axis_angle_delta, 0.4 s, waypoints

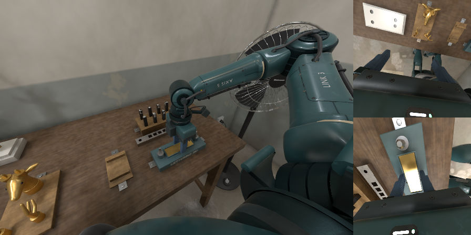R 350 -205 836, 0 1 -100, -100 0 0, 39. L 309 280 1091, 0 0 -100, 0 -100 0, 110. Base. Head -31 38. Camera 103 -44 1196, 68 -41 -62, -51 -86 0

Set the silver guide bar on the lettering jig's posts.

right position: 0.5 0.1 1.9; rotation: -0.04 0.09 0.99 0.5
left position: 0.0 0.0 0.0
base: 0.0 0.0 0.0
